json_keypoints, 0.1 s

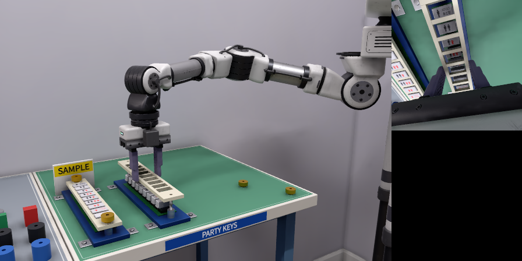R 687 456 889, 0 0 -100, -58 -81 0, 47. Base. Camera 239 1177 1186, 39 -89 -22, -92 -40 -1
{"arm": {"points": [687.6, 456.4, 1009.3, 706.7, 483.6, 889.2, 667.8, 429.0, 889.3]}, "base": [0.0, 0.0, 0.000]}

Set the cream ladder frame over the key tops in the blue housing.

{"arm": {"points": [687.7, 456.3, 1007.0, 704.9, 480.8, 887.1, 670.3, 432.3, 887.0]}, "base": [0.0, -0.2, 0.000]}
